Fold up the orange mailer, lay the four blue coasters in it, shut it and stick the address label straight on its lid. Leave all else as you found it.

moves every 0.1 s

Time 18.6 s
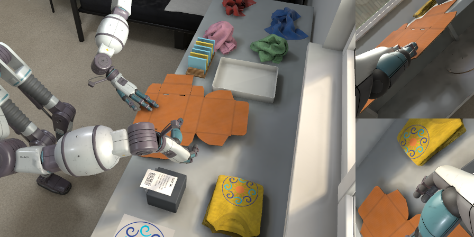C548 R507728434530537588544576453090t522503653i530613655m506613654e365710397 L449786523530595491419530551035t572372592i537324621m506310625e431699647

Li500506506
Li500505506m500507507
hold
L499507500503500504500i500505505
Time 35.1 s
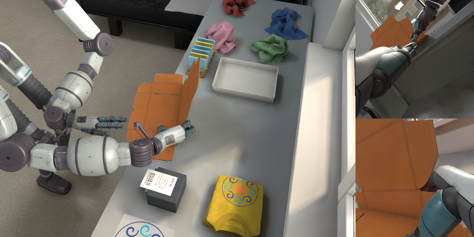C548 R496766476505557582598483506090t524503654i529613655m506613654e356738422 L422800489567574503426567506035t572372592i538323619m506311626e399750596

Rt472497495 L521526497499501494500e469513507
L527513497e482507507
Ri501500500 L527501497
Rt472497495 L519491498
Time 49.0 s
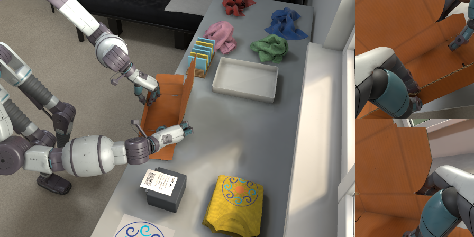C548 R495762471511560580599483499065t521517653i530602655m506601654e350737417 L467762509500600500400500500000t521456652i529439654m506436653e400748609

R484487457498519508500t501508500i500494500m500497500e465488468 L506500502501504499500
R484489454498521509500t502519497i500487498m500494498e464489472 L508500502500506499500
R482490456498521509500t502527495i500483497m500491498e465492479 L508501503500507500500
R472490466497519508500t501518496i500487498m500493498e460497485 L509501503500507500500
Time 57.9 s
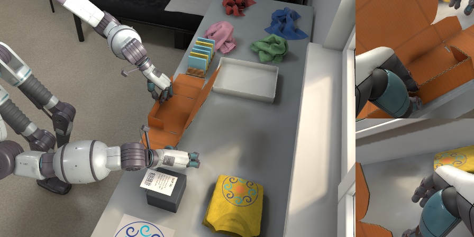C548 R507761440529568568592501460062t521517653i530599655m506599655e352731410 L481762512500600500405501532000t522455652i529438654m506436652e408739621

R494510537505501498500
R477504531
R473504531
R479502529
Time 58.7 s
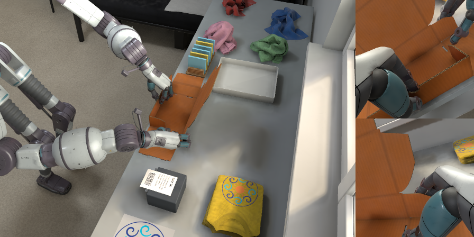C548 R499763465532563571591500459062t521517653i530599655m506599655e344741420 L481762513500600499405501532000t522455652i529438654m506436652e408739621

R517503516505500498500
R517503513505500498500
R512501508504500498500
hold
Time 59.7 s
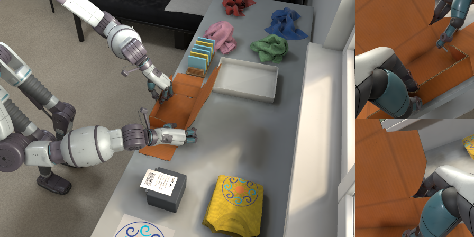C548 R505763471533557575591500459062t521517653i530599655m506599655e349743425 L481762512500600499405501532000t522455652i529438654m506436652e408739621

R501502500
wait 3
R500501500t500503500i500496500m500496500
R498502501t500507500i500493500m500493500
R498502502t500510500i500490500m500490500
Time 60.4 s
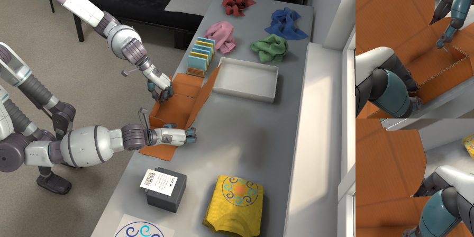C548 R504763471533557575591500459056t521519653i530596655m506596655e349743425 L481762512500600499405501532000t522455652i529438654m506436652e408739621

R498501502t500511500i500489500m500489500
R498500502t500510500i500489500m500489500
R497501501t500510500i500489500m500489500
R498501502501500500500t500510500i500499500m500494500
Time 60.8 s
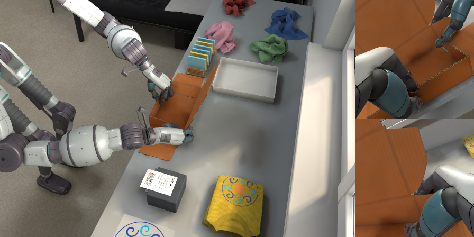C548 R503763472534557575591500459031t521532654i530584655m506582655e347743425 L481762512500600499405501532000t522455652i529438654m506436652e408739621

R498502502t500509500m500494500
R497502502t500504500m500499500
R497502502t500500499i500497499m500498499
R497502503t500504498i500492498m500496498
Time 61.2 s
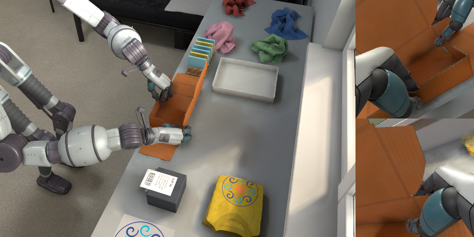C548 R502763472534556575591500459023t521539653i530584655m506581656e346744426 L481762512500600499405501532000t522455652i529438654m506436652e408739621

R497502503t501512496i500488497m500493497
R497502503t502520493i499485496m500490496
R497502503501500500500t503522492i499485495m500489496
R497502503t502514495
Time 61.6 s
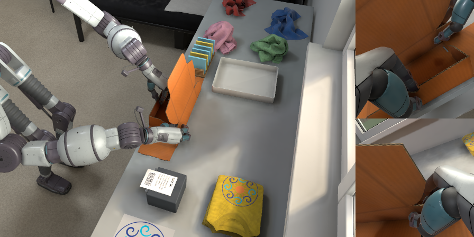C548 R501764473534556576591500459001t523553648i529571652m506578654e345745426 L481762512500600499405501532000t521455652i529438654m506436652e408739621

R497502503t501508497i500493498
Rt501505499i500494499m501492498
R498501503t501504499i500495499
Rt501502500i500496499m501492498
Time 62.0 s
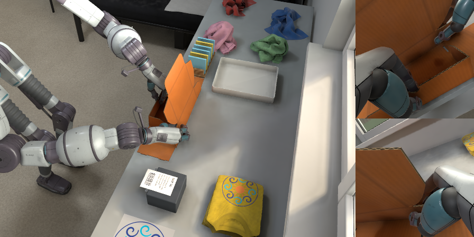C548 R500763473534556576591499459002t522553649i529572653m506579654e344745426 L481762513500600500405500532000t521455652i529438654m506436652e408739621

R499502503t501500500i500498499m500494498
Rt501498501i501500500
Rt501496501i500502500m500495498
R500502503t501496501
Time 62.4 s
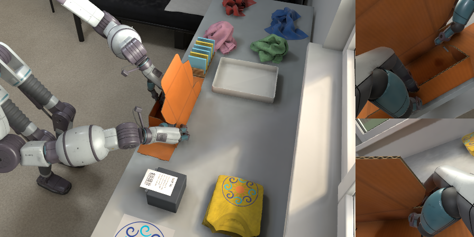C548 R500763473534556576591499459005t522551650i530572653m506579654e344745426 L481762513500600500405500532000t521455652i529438654m506436652e408739621

Rt500496501m500495499
Rt500499500
Rt500503499i500498500m500494499
Rt500505499m500493498
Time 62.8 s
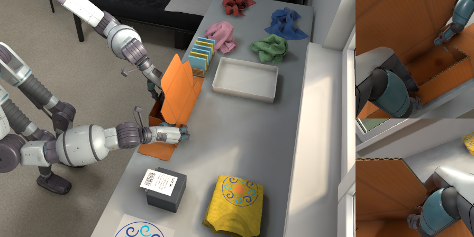C548 R500763473534556576591499459006t523549650i529573653m506579655e344745426 L481762513500600500405500532000t521455652i529438654m506436652e408739621

Rt500506498i500496499m500492497
Rt500504499m500492498
Rt500502500i500498500
Rt500501500i500499500
Rt500499500i501500500m501493498
Rm501495498
Ri499500500m500498499
Ri499500500m499500500
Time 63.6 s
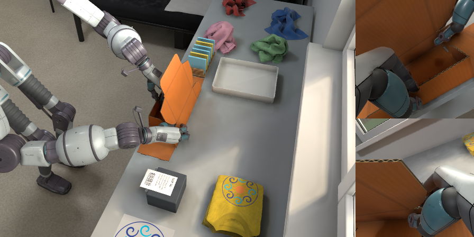C548 R500763474534556576591499459005t522550650i529572653m506579655e344745426 L481762513500600500405500532000t521455652i529438654m506436652e408739621

Ri499501500m499501500
Rt500499500i500501500
Ri500501500m500501500
Rt500497500i500503500m500502500
Rt500490502i501509501m501505500
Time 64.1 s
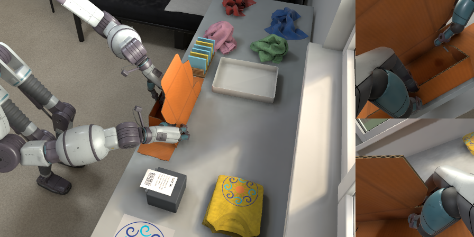C548 R500763474534556576591500459009t522549650i529574653m505582655e344745426 L481762513500600499405501532000t521455652i529438654m506436652e408739621

Rt500487502i501511501m501505499
Rt499488502i501511501
Rt499492501i501508501
Ri500505501m500499499
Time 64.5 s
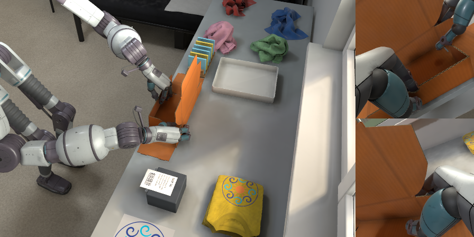C548 R499764474534556576591500459032t521535652i530587654m506588655e344745426 L481762513500600499405501532000t521455652i529438654m506436652e408739621

R501501498i500500501
R501499491500498500500t500499501i500496500m500497499
R501497483500495500500i500495500m500496500e505485477
R502495478500494500500i500496500m500496500 L500506499
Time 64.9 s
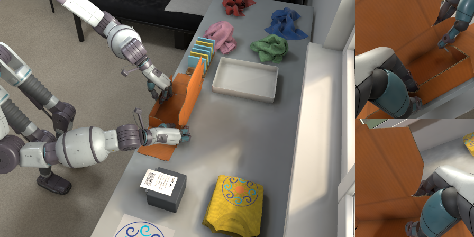C548 R499763471531556577593500462032t521533653i530586655m506586654e345742422 L481762513500600499405501532000t521455652i529438654m506436652e408739621

R500496477500495501500i500497500m500498500 L499504499e502498501
R488496477499502502500m500499500 L499502499
R474495476497509502500 L500500499
R465495475496513502500m500499500
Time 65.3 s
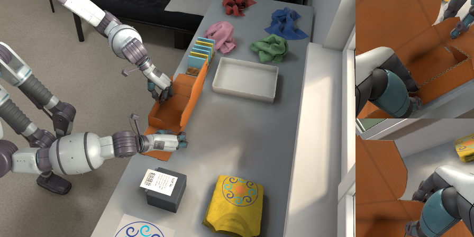C548 R495761461532558575592501460031t521533654i530584655m506584654e339739415 L481762512500600500405500532000t521455652i529438654m506436652e409739622

R464494475496513502500i499498499
R466495476496513502500
R469496478496513502500 L500501500t503481494i500513495m501506498
R480497486497508501500 L500503500
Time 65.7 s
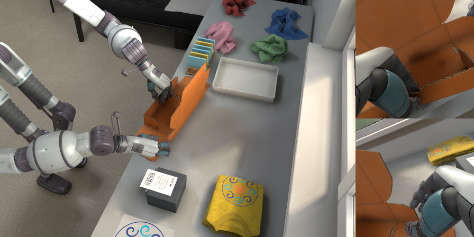C548 R481759450544563564582501443030t521533654i529583654m506583654e322744417 L481762512500600500405500532000t521455652i529439654m506434653e409739622

L500505500
L500508500
R501502500500500501500i500501500 L500509500
hold
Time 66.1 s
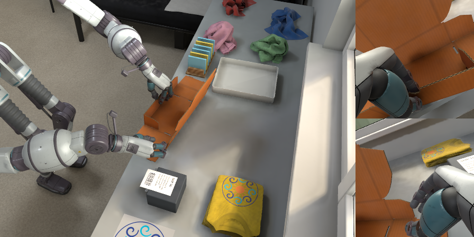C548 R478758449545564562581500441029t521533654i529583654m506583654e320744417 L481762512500600500405501532000t521455652i529439654m507435653e408739622

L499509500
hold
hold
R512500493493495504500t500496499i500503500m500503500
R523499485487491508500t500493499i500506500m500507500
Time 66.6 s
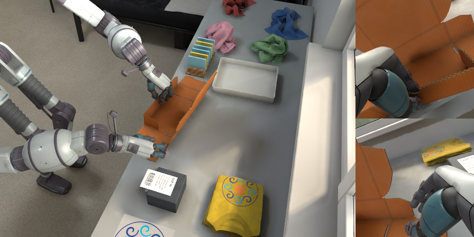C548 R479759448542567561582500443031t521533653i529584654m506584654e322743415 L480762512501600500405501532000t521455652i529439654m507435653e408739622

R532498479488491508500t500490500i500509500m500510500
R533503479492494506500t500489500i500511500m500511500 L500509500
R535504480t500490500i500510500m500510500
R535505483500499500500
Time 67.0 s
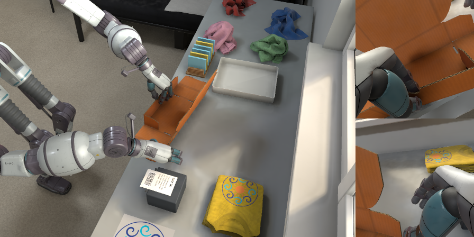C548 R493759440531577555587500451055t521521653i529596654m506596654e339735409 L481762512500600500405501532000t521455652i529439654m507435653e408739621

R531507492503500498500
R527508502505500497500
R519510514507500496500
R511508523508501495500
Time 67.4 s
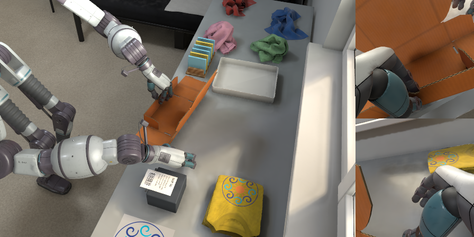C548 R504762440533572561588501452061t521517653i529599654m506599654e348735413 L481762512500600500405501532000t521455652i529439654m507435653e408739621

R492507527508501495500
R477503528507501496500e472515508
R474502528
R481501530502500499500
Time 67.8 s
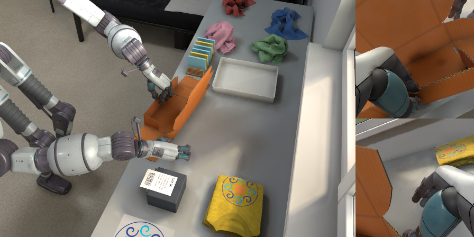C548 R497763451537565567587500451061t521518653i529599654m506599654e340741417 L481762512500600500405501532000t521455652i529439654m507435653e408739622

R492502531t501499500
R500503530t501497501
R508502525502500499500
R514503519503500498500
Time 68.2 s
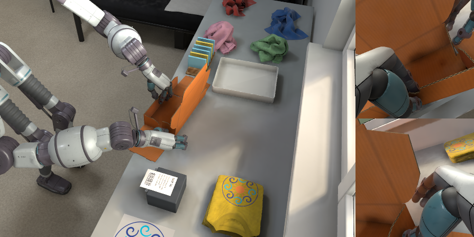C548 R496763464538563568587500451063t521516653i529599654m506599654e339745424 L481762512500600500405501532000t521455652i529439654m507435653e408739622

R518502514505500497500
R519502512506500497500
R513502507
R506501502t502501500
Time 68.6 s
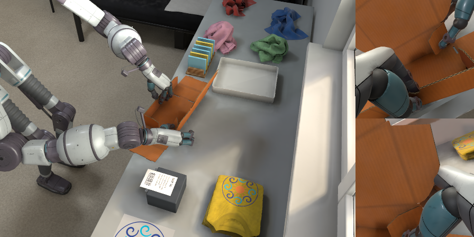C548 R503763469539557572588500452064t521515654i529599654m506599654e345746428 L481762512500600500405501532000t521455652i529439654m507435653e408739622

hold
hold
R500501501t500500499i500498500m500499500
R498501502i500495500m500495500
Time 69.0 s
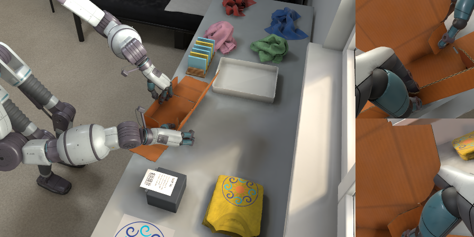C548 R503763469540557572587500451063t522515653i529598654m506599654e345746428 L481762512500600500405501532000t521455652i529439654m507435653e408739622

R498501502i500492500m500492500
R498502502i500490500m500490500
R498502502501500500500i500489500m500489500
R498502503i500489500m500489500
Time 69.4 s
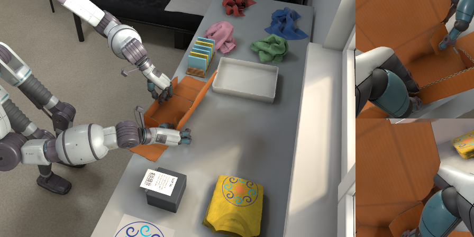C548 R501764470540556572587501451051t522515653i529586654m506587654e343747429 L481762512500600500405501532000t521455652i529439654m507435653e408739622

R499501502i500489500m500489500
R499501502t500504500i501500500m500501500
R498501502t500508500i500501499m500503499
R498501503t500511500i500499499m500501499
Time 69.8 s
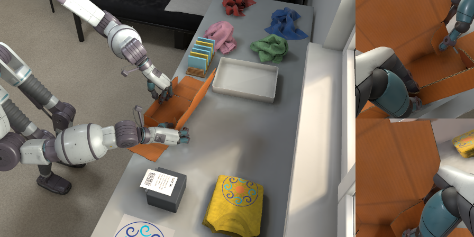C548 R500764471540556572587501451043t522519653i530582654m506584654e342747429 L481762512500600500405501532000t521455652i529439654m507435653e408739622

R498501503m500497500
R498502503i500497500
R498502502500500499500t500504500i500497500m500497500
R498502502t500504500i500497500m500497500
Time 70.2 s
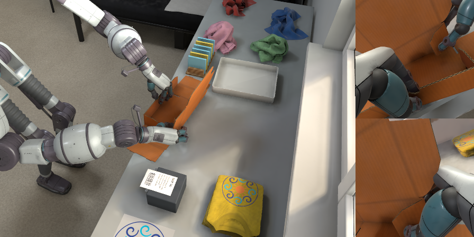C548 R499764472540556573587500451032t521526653i530578654m506580654e341748430 L481762512500600500405501532000t521455652i529439654m507435653e408739622

R498502502500500500500t500504500i500497500m500497500
R499501503t500504500i500497500m500497500
R499501502t501505500i500495500m500497500
Rt501506499i500493499m500496500
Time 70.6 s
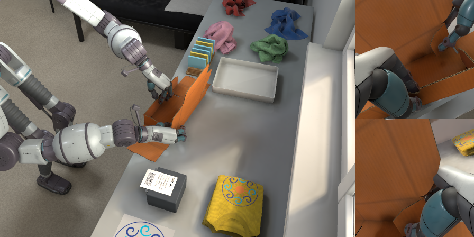C548 R498764472540556573587500451026t521530653i530576654m506576654e340748430 L481762512500600500405501532000t521455652i529439654m507435653e408739622

R500501501t501507499i500492499m500496500
Rt501507499i500492498m500495499
Rt500507499i500492498m500496499
Rt500508499i500492498m500495499
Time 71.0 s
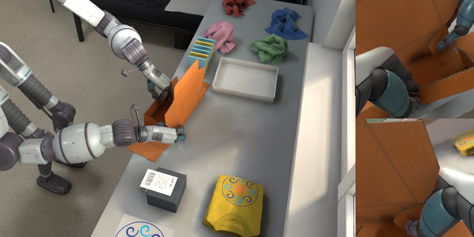C548 R498764473540556572587500451014t522537652i530570653m506572653e340748430 L481762512500600500405501532000t521455652i529439654m507435653e408739622

Rt500508498i500492498m500495499
Rt501508498i500492498m500495499
Rt501507499i500492498m500494499
Rt500506499i499492498m500494498
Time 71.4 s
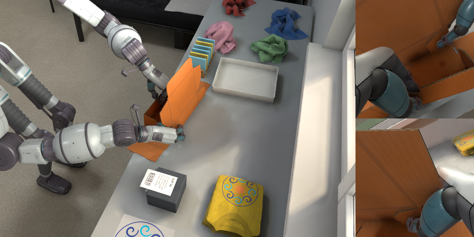C548 R498764472540556572587500451005t522542651i530565653m506569654e340748430 L481762512500600500405501532000t521455652i529439654m507435653e408739622

Rt500504500i499495499m500496499
Rt500501500i500497499
Rt500499500i500499499m500498499
Rt500497501i500499500m500498500
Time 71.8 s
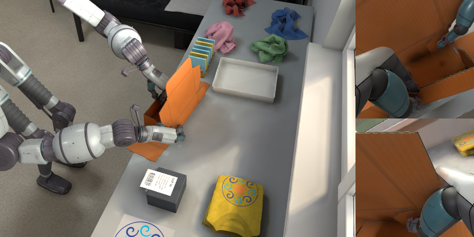C548 R498764472540556572587500451006t521540652i530565653m505569654e340748430 L481762512500600500405501532000t521455652i529439654m507435653e408739622

Rt500497501i500500501
Rt500497501
Ri500501500m501499500
Rt500498500i500504500m500503500
